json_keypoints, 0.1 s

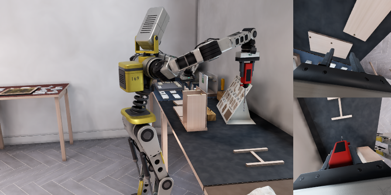R 447 -402 1185, 0 1 -100, -98 18 0, 42. L 505 333 954, 3 22 -97, -100 10 -1, 50. Base. Camera -529 -1488 1432, 34 91 -25, 93 -36 -3
{"right": {"points": [446.7, -402.9, 1304.6, 477.7, -408.0, 1184.8, 416.9, -396.6, 1184.5]}, "left": {"points": [501.8, 306.6, 1071.1, 470.7, 336.5, 953.9, 539.9, 329.7, 954.4]}, "base": [0.0, 0.0, 0.000]}

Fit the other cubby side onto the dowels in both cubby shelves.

{"right": {"points": [446.5, -402.7, 1305.8, 472.6, -406.9, 1185.9, 421.5, -397.3, 1185.7]}, "left": {"points": [530.8, 323.5, 1034.2, 491.2, 362.3, 918.6, 580.7, 351.1, 919.4]}}
